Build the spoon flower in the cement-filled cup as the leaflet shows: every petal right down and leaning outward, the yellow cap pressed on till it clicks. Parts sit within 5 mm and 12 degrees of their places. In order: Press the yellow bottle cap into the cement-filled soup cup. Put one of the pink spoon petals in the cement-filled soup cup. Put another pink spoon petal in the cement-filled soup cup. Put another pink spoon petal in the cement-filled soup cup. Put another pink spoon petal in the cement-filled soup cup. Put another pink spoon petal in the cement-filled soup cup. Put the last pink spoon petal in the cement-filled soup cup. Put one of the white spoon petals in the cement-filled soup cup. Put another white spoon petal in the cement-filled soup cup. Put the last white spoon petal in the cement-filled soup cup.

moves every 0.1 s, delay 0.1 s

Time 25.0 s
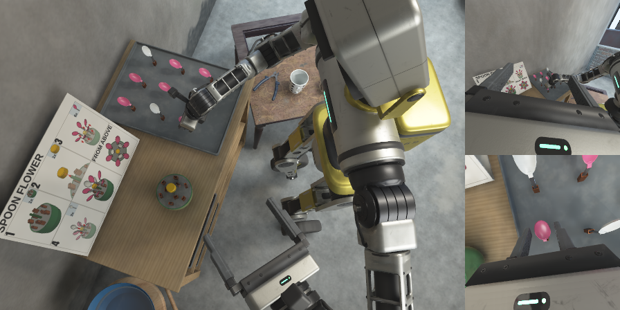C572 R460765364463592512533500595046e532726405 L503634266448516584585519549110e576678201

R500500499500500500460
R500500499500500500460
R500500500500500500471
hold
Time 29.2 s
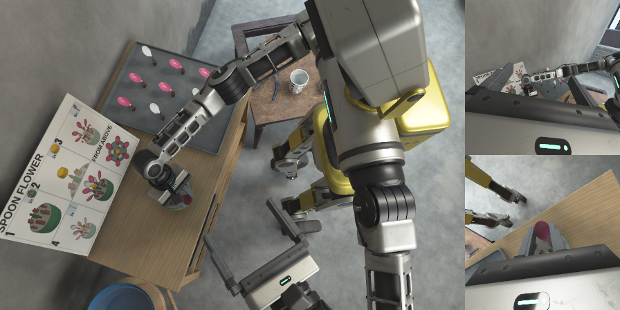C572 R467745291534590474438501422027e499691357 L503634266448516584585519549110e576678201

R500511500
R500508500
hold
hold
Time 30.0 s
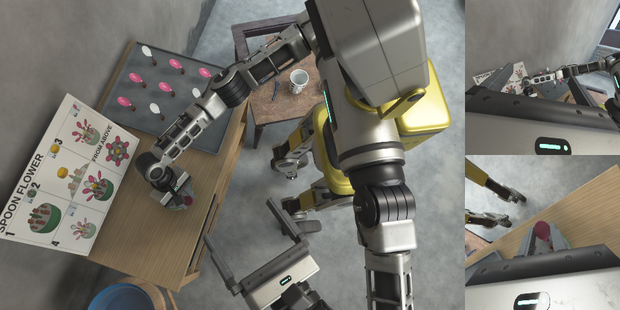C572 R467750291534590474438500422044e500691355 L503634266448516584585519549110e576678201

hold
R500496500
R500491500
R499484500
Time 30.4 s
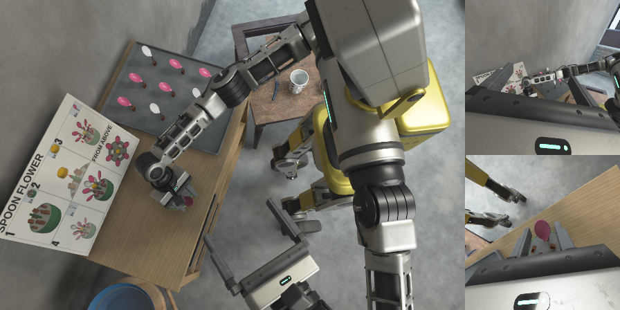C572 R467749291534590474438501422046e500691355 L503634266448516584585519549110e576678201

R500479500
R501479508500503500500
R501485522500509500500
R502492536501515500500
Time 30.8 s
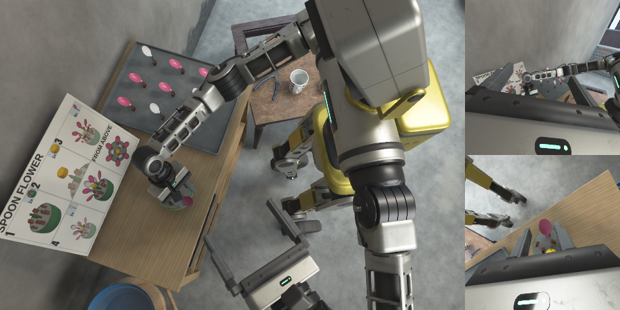C572 R467741293532590472435500424046e498691360 L503634265448516584585519549110e576678201

R503499546501522500500e503525564
R504504551500528500500
R504507553500533499500
R503507553500536499500
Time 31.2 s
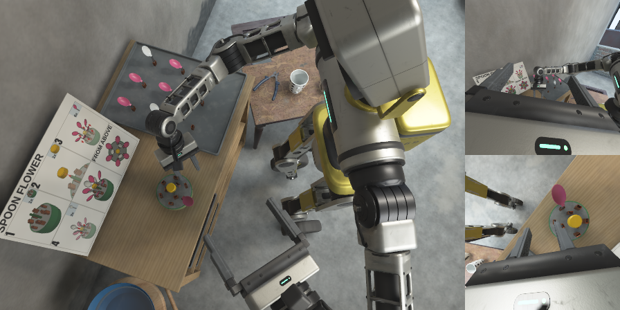C572 R469741314520591463412500453046e500702387 L503634266448516584585519549110e576678201

R503506552501539500500
R503506552501541500500
R503507553501543499500
R503507553501544499500
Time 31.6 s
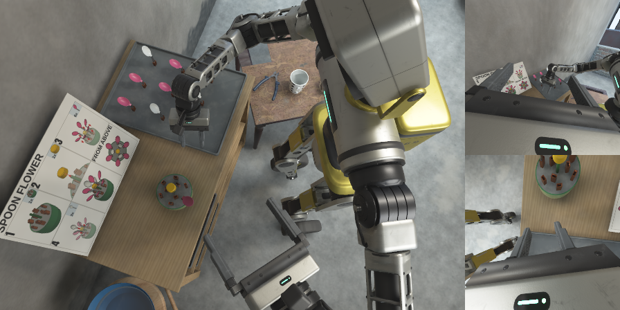C572 R470744337495591459401500512046e514710413 L503634266448516584585519549110e576678201

R503507553501544499500
R503507553501544499500
R503507553501544499500
R503507554501544499500e532498520
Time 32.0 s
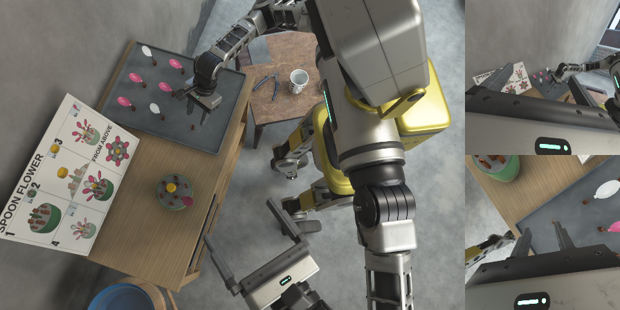C572 R472747361472592472430500571046e530710430 L503634266448516584585519549110e576678201

R503507554501542499500
R503507554501540499500
R503506554501538499500
R504507554500534499500
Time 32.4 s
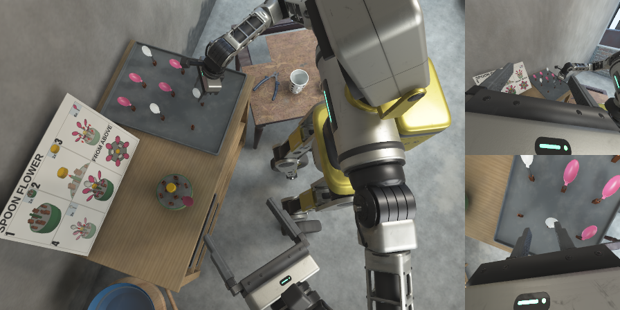C572 R474749385462592494485500599046e544708438 L503634266448516584585519549110e576678201

R504508553500530499500
R504509548501525499500
R503511537501518499500
R502510524500510500500
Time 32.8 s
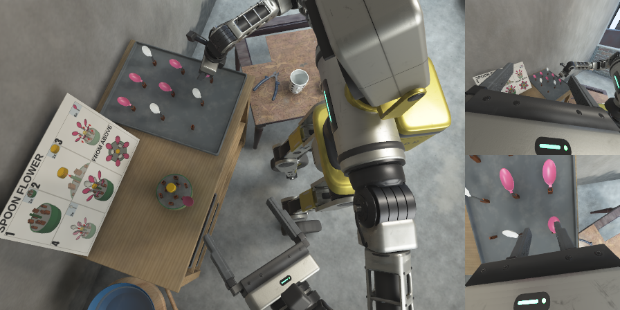C572 R476753407464593510527500596046e552704444 L503634266448516584585519549110e576678201

R501505511500504500500
hold
hold
hold
R500511500
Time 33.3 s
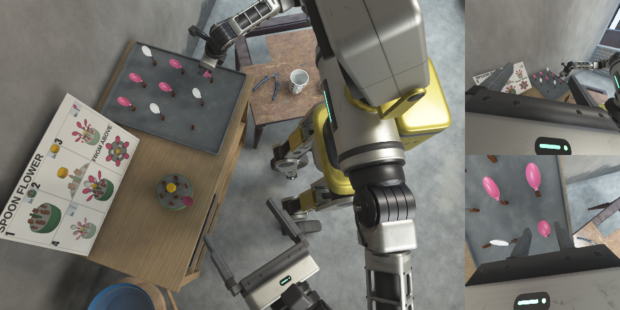C572 R476755411465593512533500594046e555703445 L503634266448516584585519549110e576678201

R501521500
R501522500
R500518500
R500512500
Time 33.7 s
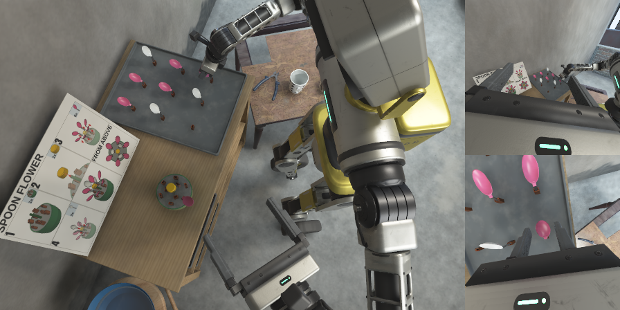C572 R476762411465593512533500595046e556705443 L503634266448516584585519549110e576678201

R500507499
R500503500
R500501500
hold
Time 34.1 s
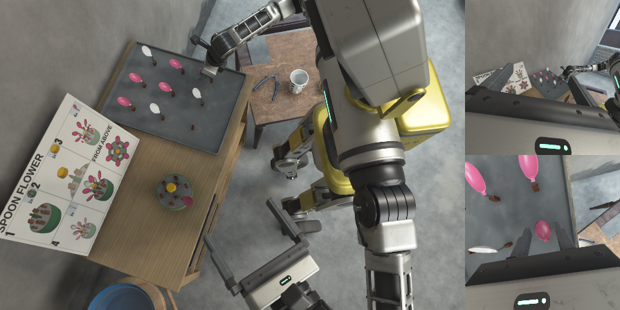C572 R476766411465593512533500595046e556707442 L503634266448516584585519549110e576678201

R500500500500500500460
R500500500500500500460
R500500500500500500460
R500500500500500500490
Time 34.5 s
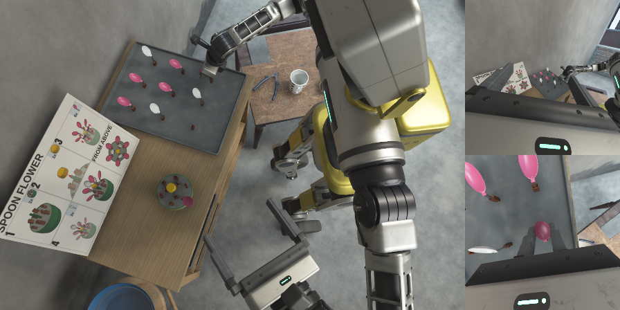C572 R476766411465593512533500595028e556707442 L503634266448516584585519549110e576678201

R500500500500500500490
R500500500500500500490
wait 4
R500495500
R500489500
R500483500
R500477499
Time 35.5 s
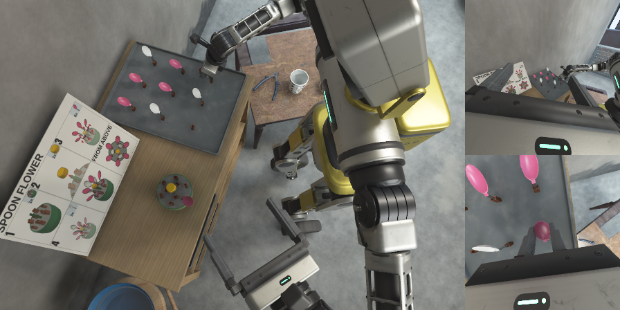C572 R476763411465593512533500595027e556706443 L503634266448516584585519549110e576678201

R498471493500499500500
R495469485500498500500
R490475472500496500500
R486483459500494500500
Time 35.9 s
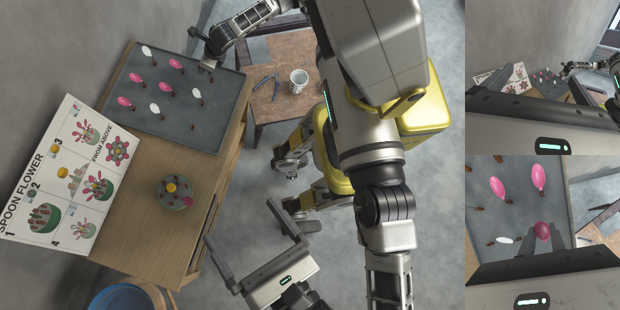C572 R475751408465593512531500595027e553704444 L503634266448516584585519549110e576678201

R485489452500493500500
R484494451500492501500
R484496451500491501500
R485496451500490500500
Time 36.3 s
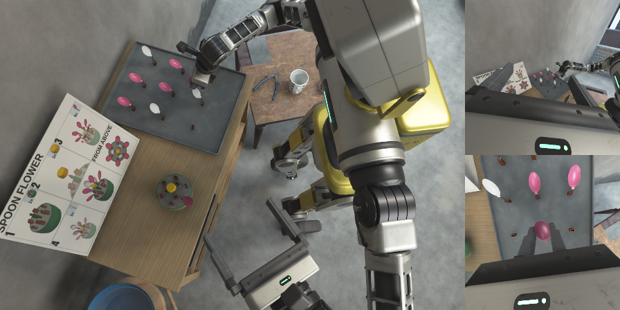C572 R469746388463593508521500598027e539713432 L503634266448516584585519549110e576678201

R485496451500490500500
R484496451500490501500
R484496451499490501500
R484496450499490501500
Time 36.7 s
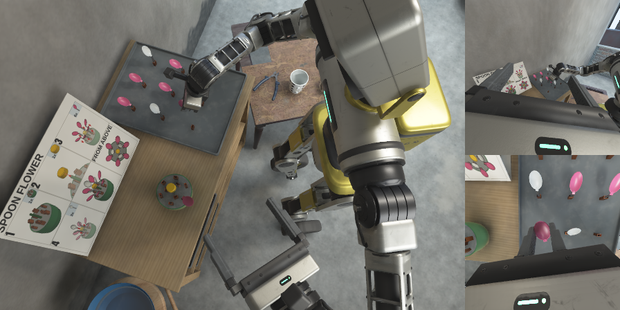C572 R461744367462593503506499600027e526717417 L503634266448516584585519549110e576678201

R485496450500489501500
R485496451500489501500
R485496451499490501500
R484496451499490501500
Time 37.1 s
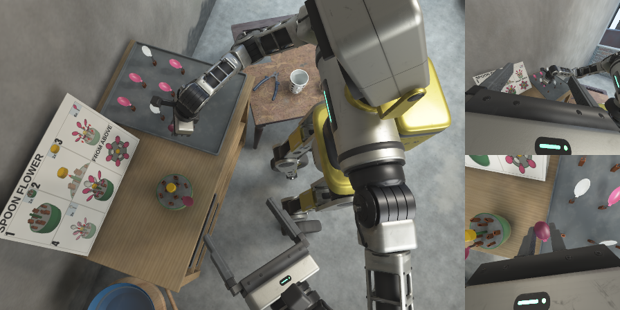C572 R454743345461592497490499600027e516717401 L503634266448516584585519549110e576678201

R484496451499490501500
R485496451500491501500e482485464
R485496451500491501500
R484495451499492500500
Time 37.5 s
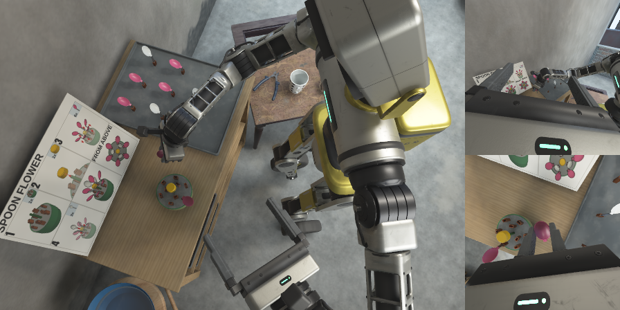C572 R447741323461592491476499597027e507712385 L503634266448516584585519549110e576678201

R485497452499493500500
R486498454499494501500
R488502463499495501500
R492505474
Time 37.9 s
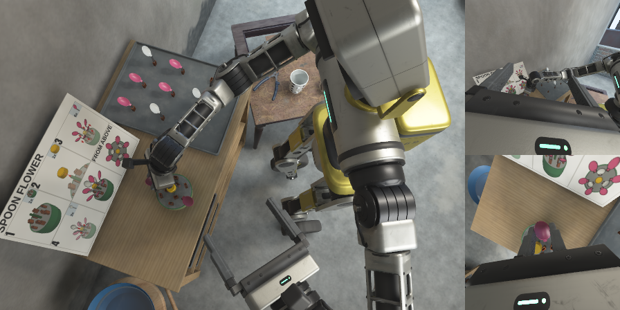C572 R440740302462592486465500594027e503703367 L503634266448516584585519549110e576678201

R496504487500499500500
hold
hold
hold
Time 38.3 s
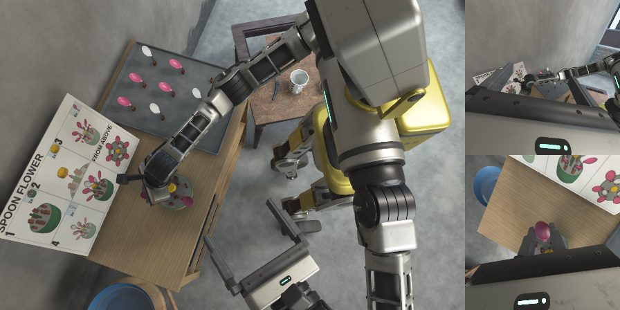C572 R438741295462592486463499593027e503699360 L503634266448516584585519549110e576678201

R500501500
R500502500
R501505500499500500500
R501509501
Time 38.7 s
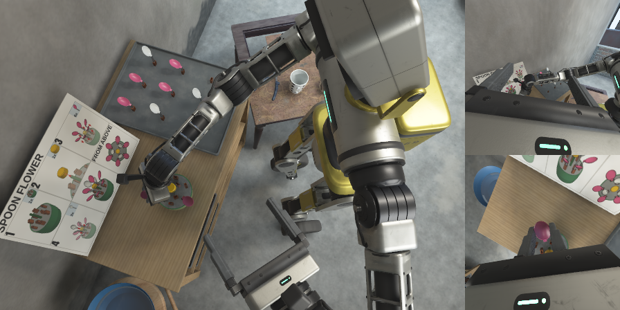C572 R438741295462592485463499593027e503699360 L503634266448516584585519549110e576678201

R500511501
R500511501
R500512500
R500513500
